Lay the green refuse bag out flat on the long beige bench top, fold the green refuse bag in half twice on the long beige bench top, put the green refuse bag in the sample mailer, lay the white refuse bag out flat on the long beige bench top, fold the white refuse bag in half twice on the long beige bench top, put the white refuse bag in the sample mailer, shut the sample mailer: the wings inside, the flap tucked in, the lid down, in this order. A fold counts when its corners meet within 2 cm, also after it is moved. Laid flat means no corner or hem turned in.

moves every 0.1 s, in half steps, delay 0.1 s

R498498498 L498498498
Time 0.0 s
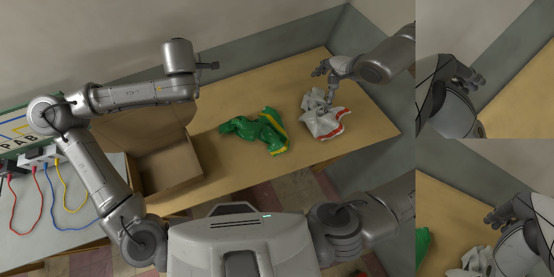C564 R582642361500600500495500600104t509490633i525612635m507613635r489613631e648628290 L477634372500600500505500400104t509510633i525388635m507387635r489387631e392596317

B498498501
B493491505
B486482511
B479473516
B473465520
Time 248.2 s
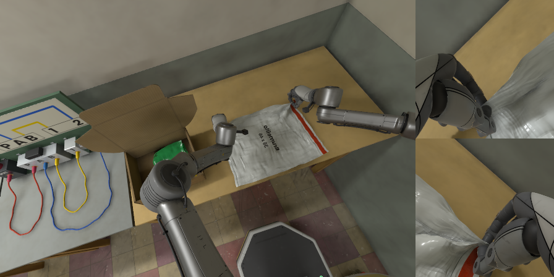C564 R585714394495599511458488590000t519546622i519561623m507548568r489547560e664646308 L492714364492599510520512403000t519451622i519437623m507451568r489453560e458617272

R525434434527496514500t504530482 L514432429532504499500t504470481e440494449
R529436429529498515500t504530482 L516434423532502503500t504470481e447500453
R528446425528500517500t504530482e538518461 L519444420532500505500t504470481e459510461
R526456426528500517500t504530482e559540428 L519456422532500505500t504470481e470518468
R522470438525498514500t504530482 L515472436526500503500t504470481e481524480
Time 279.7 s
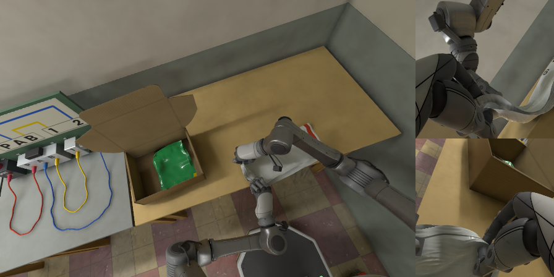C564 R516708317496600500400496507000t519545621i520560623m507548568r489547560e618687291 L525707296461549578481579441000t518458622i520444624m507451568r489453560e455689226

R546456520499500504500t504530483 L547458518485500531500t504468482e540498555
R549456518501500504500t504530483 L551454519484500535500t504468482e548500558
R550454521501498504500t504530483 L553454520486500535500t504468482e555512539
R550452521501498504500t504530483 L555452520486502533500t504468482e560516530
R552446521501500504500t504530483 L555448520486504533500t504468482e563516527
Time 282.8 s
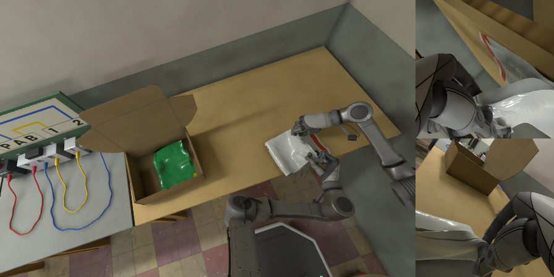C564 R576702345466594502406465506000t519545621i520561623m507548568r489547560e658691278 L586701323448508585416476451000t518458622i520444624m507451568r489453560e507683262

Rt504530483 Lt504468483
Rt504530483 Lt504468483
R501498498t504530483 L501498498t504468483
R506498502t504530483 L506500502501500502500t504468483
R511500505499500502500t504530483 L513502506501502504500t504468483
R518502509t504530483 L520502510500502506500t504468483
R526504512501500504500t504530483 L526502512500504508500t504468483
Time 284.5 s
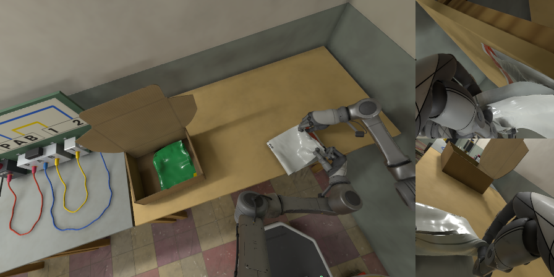C564 R584704350461592503408461506000t519545621i519561624m507548568r489547560e661691277 L595703328451502587417468454000t518458622i520444624m507451568r489453560e516680264

R501500498t504530483 L501500498499500502500t504468482
R508508500499500504500t504530483 L508506502500502508500t504468482
R515520504500500508500t504530483 L515516506501504517500t504468483
R524532509501500511500t504530483 L524524509502506523500t504468483
R528536510503500511500t504530483e487516488 L530528511500506527500t504468483e540486507
R526532510501500511500t504530483 L528528510500506527500t504468483
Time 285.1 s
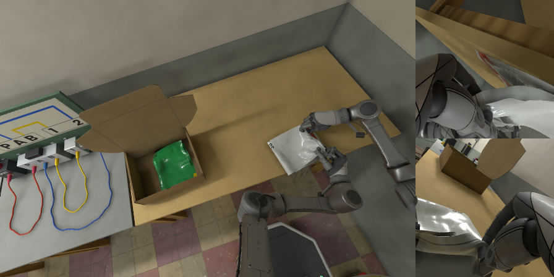C564 R587708351456590503410456506000t519545621i519561624m507548568r489547560e660692275 L599706330453496588420459456000t518458622i520444624m507451568r489453560e520679265

R521526506500500508500t503528484i506472480 L523522507500506521500t504470484i507529477
R515516504501500504500t501515492i503483489m500499504r500499503 L515512504t502482491i504517487m500502503r500502503
R510506503t498494499i500502497m500499506r500499506 L508506502t499502498i500496497m500501504r500503507
R506500502t497482501i497513500m500498509r500497509 L506502500499502498500t498514500i498483499m500500508r500500507
R504498501501500498500t497481501i496516501m499499508r500498508 L504500499499502496500t497516501i497481500m500500506r500502507
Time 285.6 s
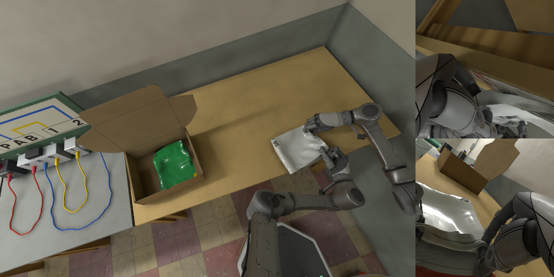C564 R593714353450587503413450506000t519544620i521560622m507547572r489546564e659694273 L604711333457489590426448458000t518458621i520443623m507453570r489455564e527678265

R504496499t498487501m499500506 L504498501499500496500i498483501m500500503r500501505
R504496499501500498500t499496501i499504501 L504500501499500496500t499504501i498490501m500500505
R504498501 L504500499501500496500
R504498501501500498500i500499500 L504500499501500496500t500499500
L504500499501500496500i500499500
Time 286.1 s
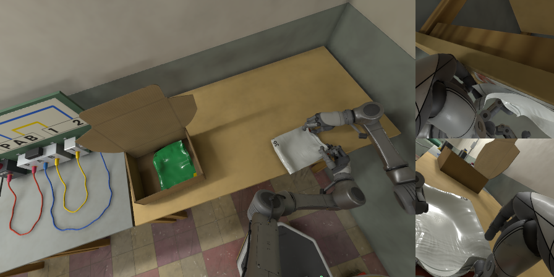C564 R594714354451587503413451506019t516526622i517576624m506547580r489544571e660693274 L606711333458491590423450459020t516473622i517421624m507453579r489456571e528678265

R504496499499500496500 L504500501500500494500i500501500
R508498502500500494500 L506500502500500492500i500502500
R515498506499500489500 L510502503501500490500i500503500
R522502509499500481500 L515506504499500483500i501504500
R530504513498500472500 L519508506498500477500
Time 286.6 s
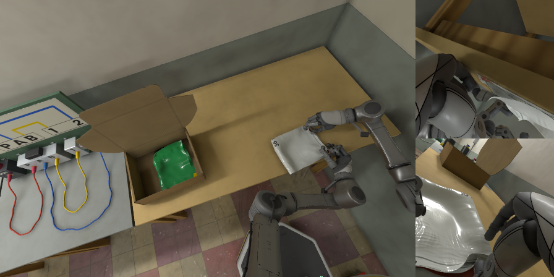C564 R596715355455589503411454506019t516526623i517575624m506547580r489544571e661692275 L607712334457494590421455459018t516472622i517422624m507453580r489456571e529678264

R537506515497500466500 L524508505500500473500i500502500
R537502515497500466500 L523504498498500470500
R535492514500500473500 L520492481497500468500
R530480513499500481500 L514480460499500466500
R522472504499500489500 L507470442500500465500e481516492
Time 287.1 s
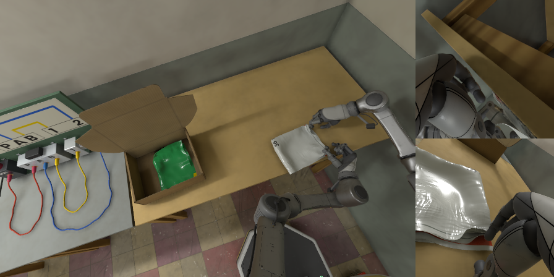C564 R607716360481598501402481507019t516526623i517575624m506547580r489544572e668682282 L614714334457507590412476459017t516472622i517426624m507453580r489456571e533681261

R515470498 L500470435500496465500t500503500i500498500e481518488
R510476493 L491480445500494465500
R510486488 L485492458502492463500
R508492486501500502500 L482500468504490464500
R507494483 L479504471504488464500
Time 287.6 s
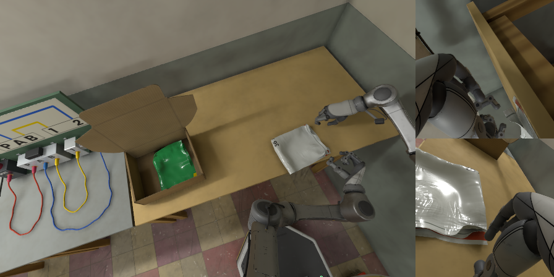C564 R612711360486599501401486507019t516526623i517575624m506547580r489544572e671679283 L614710320459522588410506456020t516475622i517424624m507453580r489456571e527687257

R505494483 L480504469502488463500
R505494483e503508490 L480504469502490465500
R505494483499500502500 L479502471502490465500
R505494483 L479502471502490463500e490518478
R507494483499500502500 L481502472502488463500
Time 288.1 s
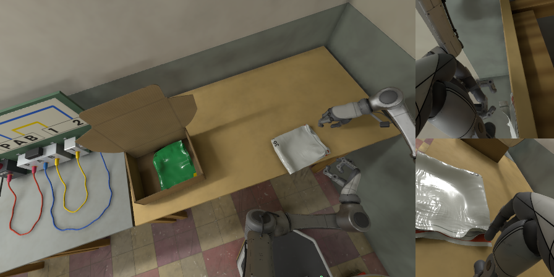C564 R614709356484599501402484507019t516526623i517575624m506547580r489544571e674681279 L609712313460535585422536449020t516475622i517424624m507453580r489456571e523694249

R506494485 L481504472503490468500
R504496487 L484504477503492474500
R503496490 L488502484501494482500
R500496494 L494500492
L497498497501498498500
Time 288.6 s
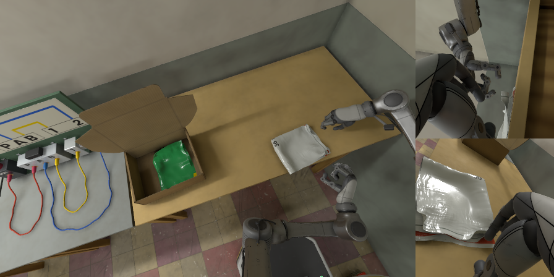C564 R615709353483599501402483507019t516526623i517575624m506547580r489544572e676681277 L605713307464544582439556444020t516475622i517424624m507453580r489456571e520699243

L499498498
hold
R496498499501500498500 L497498495501500498500t500502500i500498500
R482498503500498492500 L488498490503498490500t499506500i499494500
R464498508501496482500 L477498485505496483500t498509503i499491503
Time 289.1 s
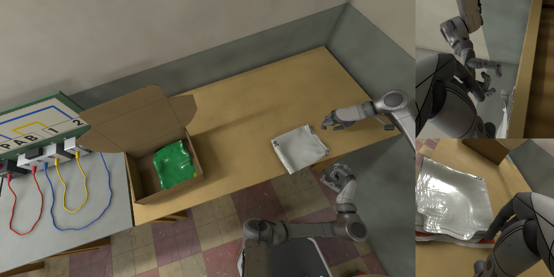C564 R615709352484599501402484507019t516526623i517575624m506547580r489544571e676681277 L604713306464544582440557443021t515475622i517424624m507453580r489456571e520699242

R446500513500496471500 L465498477508494473500t498510506i499490506
R437502515499496466500 L458496473510494467500t498509507i500491507e468514482
R437506515499496468500 L455498470508492465500e468520468
R444512513498496472500 L455498468509492463500t499505503e471530448
R460520507499496481500 L455498468511492464500t500501501
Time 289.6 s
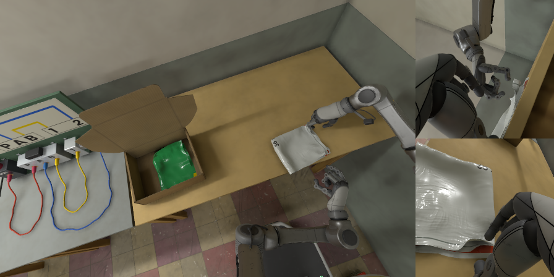C564 R603710356508600500400508503019t516526623i517575624m506547580r489544572e668675289 L596713301471547583460573445042t513489630i516409631m507453580r489456571e513703237

R476526503501498490500 L457498469510492465500
R491528502 L456498471510490465500
R503522503 L456500471510490465500
R513514506 L458500471510492465500
R517506507 L464500475508492471500
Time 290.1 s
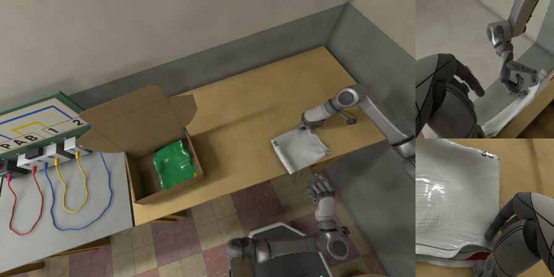C564 R598717358517598499402517501019t516526623i517575624m506547580r489544572e661674293 L585713293481548586491586450042t512489631i516409632m507453580r489456571e505708225

R517504507 L474500482506494481500
R513504506 L484498489503496488500
R510504503 L493498494
hold
R503492497
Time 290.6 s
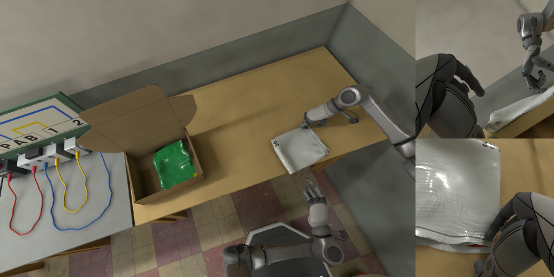C564 R602719361517599500401517501019t516526623i517575624m506547580r489544572e662674293 L579713289486547587507588453042t512489631i516409632m507453580r489456571e502710221

R505482491
R508470481
R512466466
R522472446e538508469 L499498498
R530482425e549516454
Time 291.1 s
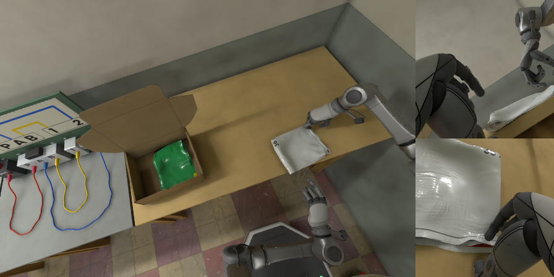C564 R604714357517599500401517502019t516526623i517575624m506547580r489544572e667673291 L579713289486547587507588453042t512489631i516409632m507453580r489456571e502710221

R537494415e556516443
R535504416e552514442
R527514435e539512451
R518520453e523512463
R513522468
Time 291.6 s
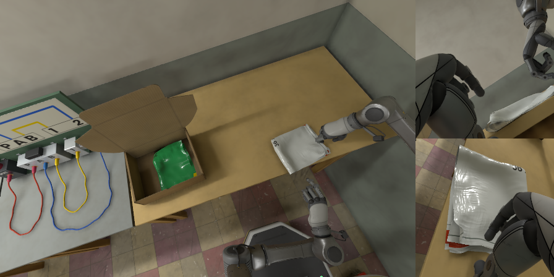C564 R613714338517599501401517502019t516526623i517575624m506547580r489544572e680677277 L579713289486547587507588453042t512489631i516409632m507453580r489456571e502710221

R511518476
R511510476
R509504476
R509502478
R508504481
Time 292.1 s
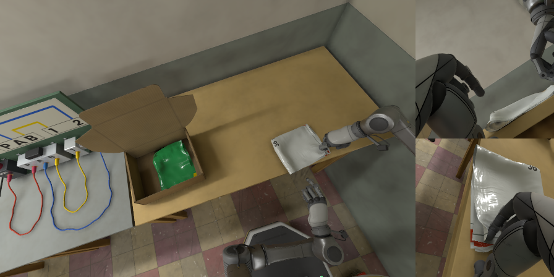C564 R616718331517599500401517501019t516526623i517575624m506547580r489544572e684679270 L579713289486547587507588453042t512489631i516409632m507453580r489456571e502710221

R506506485
R505506489
R503504490
R502502492
R502496494
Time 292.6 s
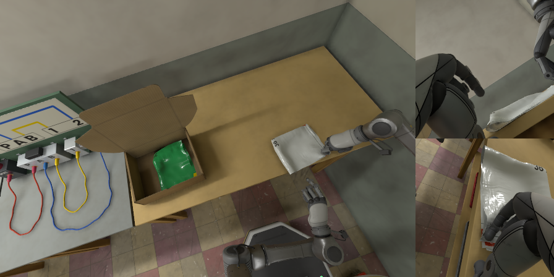C564 R618720328517599500401517501019t516526623i517575623m506547580r489544572e687679267 L579713289486547587507588453042t512489631i516409632m507453580r489456571e502710221

R501488498
R499474504499500502500
R496464513500498506500
R492462535500494513500
R491466552501492519500
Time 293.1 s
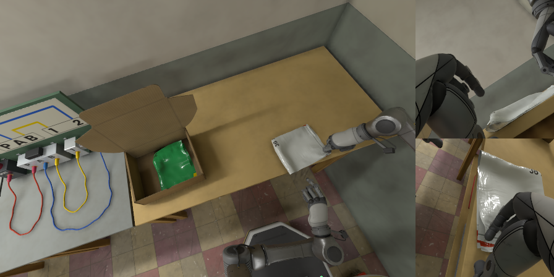C564 R618715329515599500401515501019t516526623i517575624m506547580r489544572e687678268 L579713289486547587507588453042t512489631i516409632m507453580r489456571e502710221

R490474555500492521500
R493484544499492516500
R496492522502496509500
R496496505
hold
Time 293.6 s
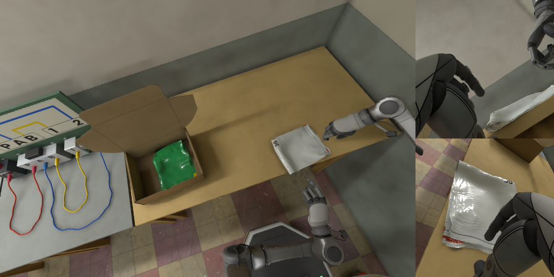C564 R616710341500600500400500494019t516526623i517575624m506547580r489544572e682677275 L579713289486547587507588453042t512489631i516409632m507453580r489456571e502710221

R499498498500500500500
hold
hold
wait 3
L497498497
hold
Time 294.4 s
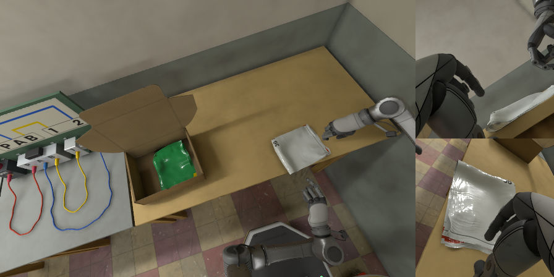C564 R616710341500600500400500495019t516526623i517575624m506547580r489544572e682677275 L579713289486547587507588453042t512489631i516409632m507453580r489456571e502710221

hold
R489496495500496500500 L492516500
R478496491500494500500t499496500i499504500 L487532500e489498503
R465496490500490500500t499493500i499507500 L485534500
R457496490500486500500t498490503i499510503 L487524500
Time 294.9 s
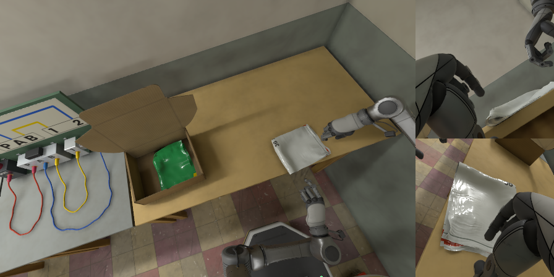C564 R613710340500600500400500492020t516525623i517576624m506547580r489544572e681678276 L578716289486547587507588453042t512489631i516409632m507453580r489456571e500710220

R453496488500486500500t498490505i500510506e467510522 L492512500
R451498488500486500500t497489508i500510509 L496504499
R451496488500486500500t498492507i500506507
R451496488499484502500t498492505i500503504
R453496488499484502500t500499501i500501501
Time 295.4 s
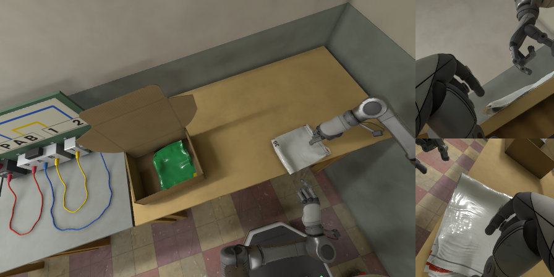C564 R602710338500600500402500480044t512509631i516593633m506547580r489544572e673679281 L576720290486547587507588453042t512489631i516409632m507453580r489456571e499710220

R453496488500486500500t500500501
R451496488502486501500t500501500
R454498487502486501500
R462506489500488500500
R473514492500492500500
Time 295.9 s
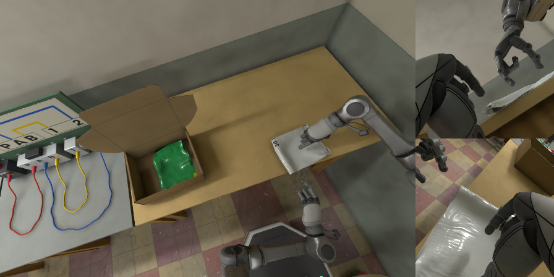C564 R589709335499600500406500466046t512508634i516593634m506547580r489544572e665680286 L576720290486547587507588453042t512489631i516409632m507453580r489456571e499710220

R485526496499496502500
R493532496
R499530498500500500500
R499522496
R500512492500502500500 L499498498
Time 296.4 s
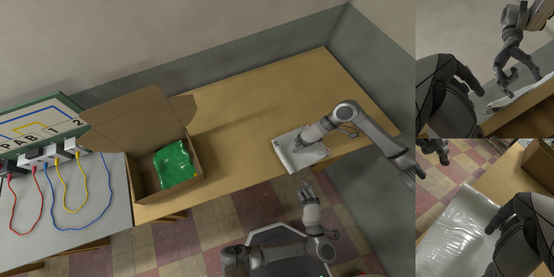C564 R585716334499600499407499462046t512508633i516593634m506547580r489544572e662682286 L576720290486547587507588453042t512489631i516409632m507453580r489456571e499710220

R500504487500504500500
R502502480500506500500e505514483
R503502474500508500500t500502499
R503502470500510500500
R503500468499510502500t500503500
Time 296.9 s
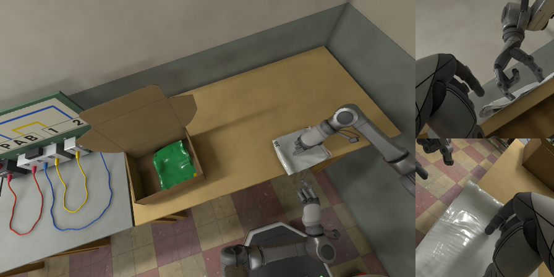C564 R586718331500600500406500466048t511507633i516593634m506547580r489544572e664684282 L576720290486547587507588453042t512489631i516409632m507453580r489456571e499710220

R503500470499508502500
R502500471500508500500
R503502476498508499500
R504502480498506501500
R501502488
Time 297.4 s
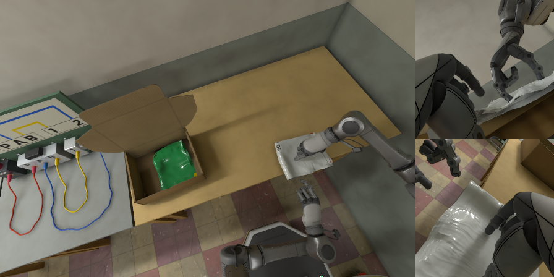C564 R586718324500600500404500473046t512508633i516594634m506547580r489544572e668687277 L576720290486547587507588453042t512489631i516409632m507453580r489456571e499710220

hold
hold
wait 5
R499502498500500500500
R498502499500498500500
R499502502499494502500
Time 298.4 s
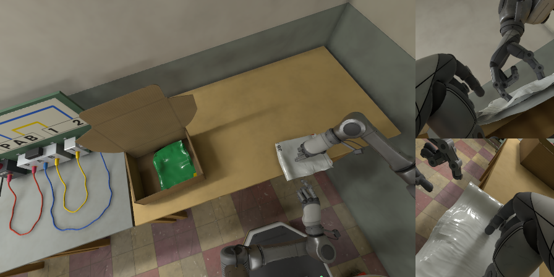C564 R587718323500600500403500474046t512508633i516594634m506547580r489544572e669687276 L576720290486547587507588453042t512489631i516409632m507453580r489456571e499710220

R499500504499492502500
R499502504500492500500
R497502503500494500500
R497498503499496502500
R499494502499496502500
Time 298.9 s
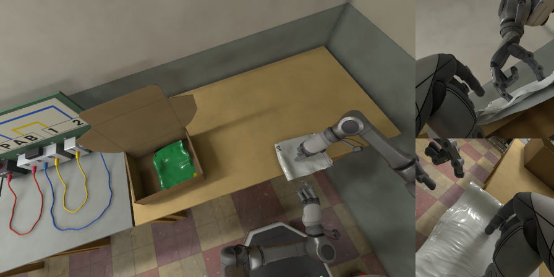C564 R587718324500600500405500469045t512509633i516594634m506547580r489544572e667686278 L576720290486547587507588453042t512489631i516409632m507453580r489456571e499710220

Re520470518
R499496498e543438531
Rt500499500e549422539
Re543418540
Re534418539
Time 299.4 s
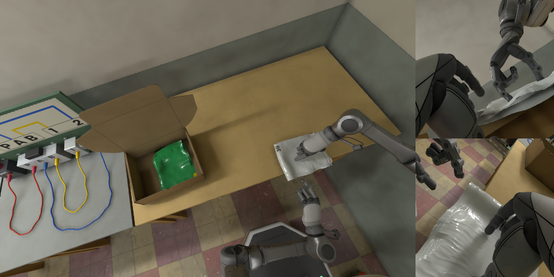C564 R586717324500600500406500467045t512509633i516594634m506547580r489544572e674675284 L576720290486547587507588453042t512489631i516409632m507453580r489456571e499710220

Re527418537
Re520418537
Re513420535
Re505424533
Re499428531
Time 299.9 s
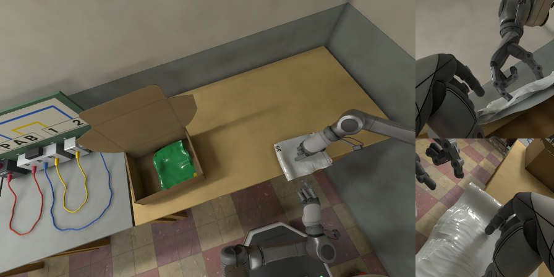C564 R586717324499600500406499467046t512509633i516594634m506547580r489544572e681654294 L576720290485547587507588453042t512489631i516409632m507453580r489456571e499710220

Re495430530
Re490436528
Re486436527
Re482438526
Re481442524
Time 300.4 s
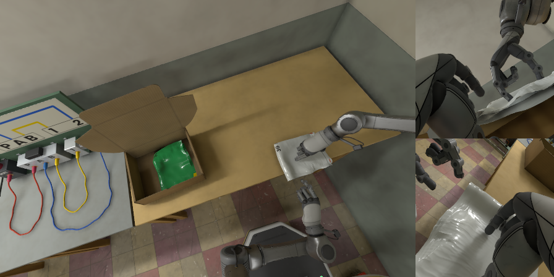C564 R587717324499600500406499467046t512509633i516594634m506547580r489544572e680635301 L576720290485547587507588453042t512489631i516409632m507453580r489456571e499710220

Re479446521
Re475450522
Re476452518
Re474454517
Re472454517
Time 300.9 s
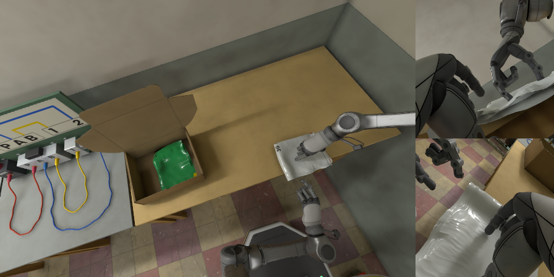C564 R587717324499600500405499467046t512509633i516594634m506547580r489544572e674620307 L576720290486547587507588453042t512489631i516409632m507453580r489456571e499710220

R499494498t501502497i500497497e478464512
R499478498500502500500t501506493i500493493e491474504
R495470494500508500500t502508491i500491491e503480497
R489472495500516500500t502509493i500491493e503482497
R483482493500524500500t502510496i501491497e501486498
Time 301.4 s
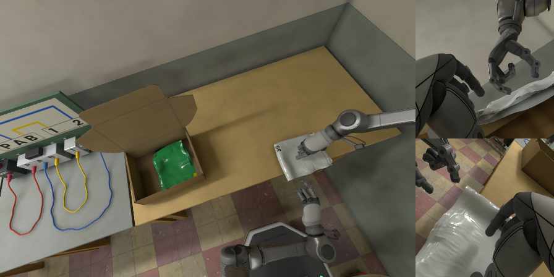C564 R586714324499600499405499470035t513515626i516586627m506547580r489544572e671610309 L576720290486547587507588453042t512489631i516409632m507453580r489456571e499710220

R478490491500532500500i500496499e496490501
R476496489500536500500t501505499i501497499
R476498489502538501500t499495503i501496499
R476498489502538501500t499504502i502487496m500500498r500500498
R476498489500538500500t500497499i500499500m501500500r499500500
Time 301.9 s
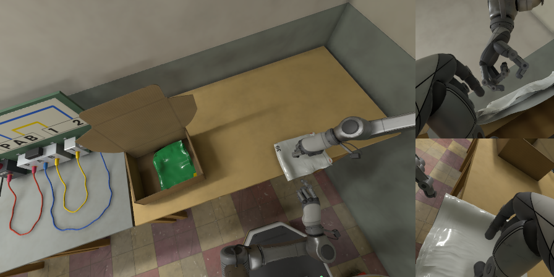C564 R581712323499600500400499498022t515523623i517576623m506547580r489544572e670606309 L576720290486547587507588453042t512489631i516409632m507453580r489456571e499710220

R474500488500538500500t500500497m500500501r500500501
R474500490501538498500t500500498r500500501
R476498491502538499500t501503500
R476498489502538501500
R476498489500538500500e471506512
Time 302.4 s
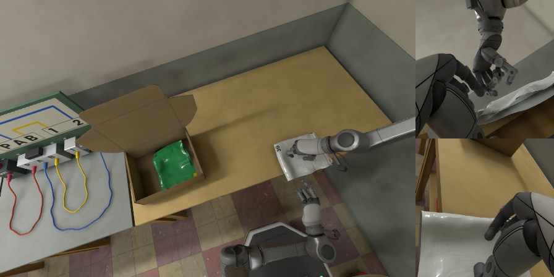C564 R575712321499600500405499530022t515523622i517575623m506547581r489544572e661601312 L576720290485547587507588453042t512489631i516409632m507453580r489456571e499710220

R476498491500538500500e480520511
R476500489502536501500e485532510
R476500489502538501500e487544509
R474498488502538499500e486546511
R474500488501538498500e471540512
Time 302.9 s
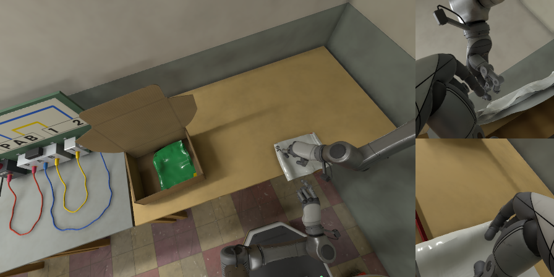C564 R569712319499600500423499564020t516525622i517575623m506547581r489544572e656607315 L576720290486547587507588453042t512489631i516409632m507453580r489456571e500710220

R476500489500536500500e461526513
R478502491502534501500e458520515
R479508492502528499500
R485518494502518499500
R491524495502510501500
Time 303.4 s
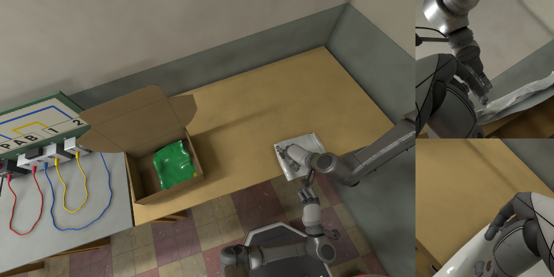C564 R563713317500600500447499585020t516525622i517575623m506547581r489544572e647614318 L576720290486547587507588453042t512489631i516409632m507453580r489456571e499710220

R495528496
R497526497
hold
R499502498
hold
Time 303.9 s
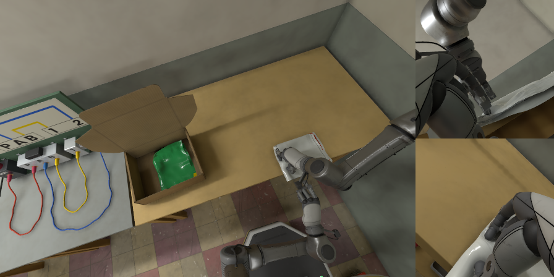C564 R562719316499600501451499587020t516525622i517575623m506547581r489544572e644621319 L576720290486547587507588453042t512489631i516409632m507453580r489456571e500710220

hold
hold
R499504498
R501510498
R502508499
R506500500
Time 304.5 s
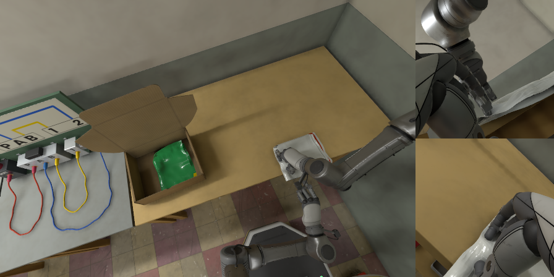C564 R562720316499600501451499587019t516526622i517575623m506547581r489544572e644622319 L576720290486547587507588453042t512489631i516409632m507453580r489456571e500710220

R512498501e504490499
R518494503i499501501e513486498
R525494507
R533496508
R543496510
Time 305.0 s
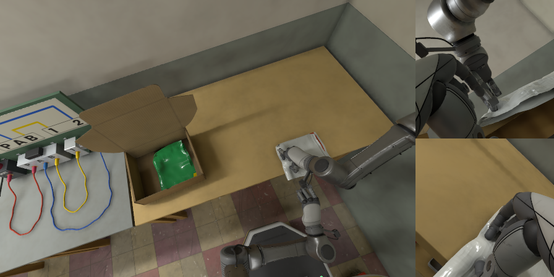C564 R567720318499600501451499587020t516526622i517576624m506547581r489544572e648620318 L576720290486547587507588453042t512489631i516409632m507453580r489456571e500710220

R547498512i500499500
R546498513e541488487
R546498513
R546498513e550496479
R547500512e558506473
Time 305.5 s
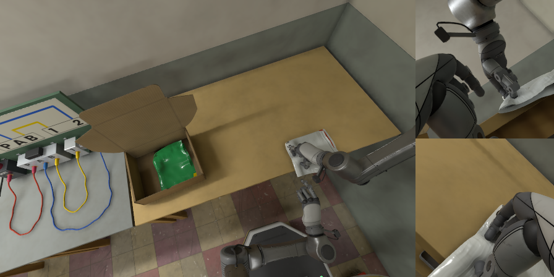C564 R579720322499600501451499587020t516526622i517576624m506547581r489544572e660617314 L576720290486547587507588453042t512489631i516409632m507453580r489456571e499710220

R547498512e551502475
R547498512e547496476
R546498513e544490477
R546498513
R547494512
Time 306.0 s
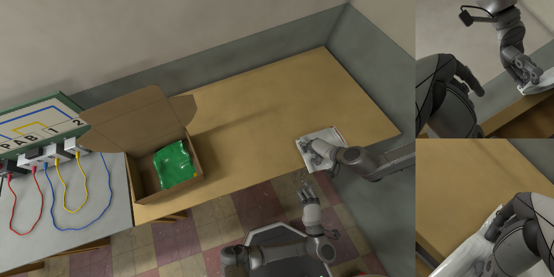C564 R592720326499600501451499587020t516526622i517576624m506547581r489544572e674617307 L576720290486547587507588453042t512489631i516409632m507453580r489456571e499710220

R546488507504502501500t500499500i500501500
R544474500509504505500t499495500i499505500
R542464493514504508500t498492501i499508501
R536460483520504510500t498490504i499510504e553494455
R528464477526504512500t498489507i500510507e548506458
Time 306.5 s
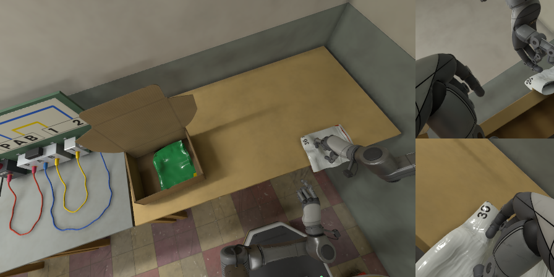C564 R604714327495599509454490588029t514520623i516582625m506547581r489544572e687614298 L576720290486547587507588453042t512489631i516409632m507453580r489456571e499710220

R517472470529504515500t498490509i501507508e538524463 Le499500502
R511480464532504518500t498491506i500505506e530538469
R505482460534502518500e522542475
R504484459535502516500t500500501e516548480
R504484459535502516500e510546486
